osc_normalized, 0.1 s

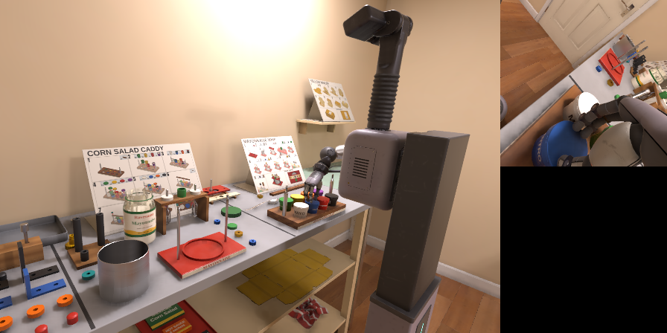R 314 -129 936, 1 0 -100, 0 100 0, 30, tips 12 16 104, 20 58 105, 5 60 105, -8 34 55. Base. Camera -290 834 1317, 69 -68 -23, -69 -72 6

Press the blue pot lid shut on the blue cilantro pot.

[0.000, 0.000, 0.005, 0.000, 0.000, 0.000, 0.25, 0.000, 0.000, 0.000, -0.001, 0.006, -0.004, 0.000, 0.000, 0.000, 0.000, 0.000, 0.000, 0.000, 0.000, 0.000]
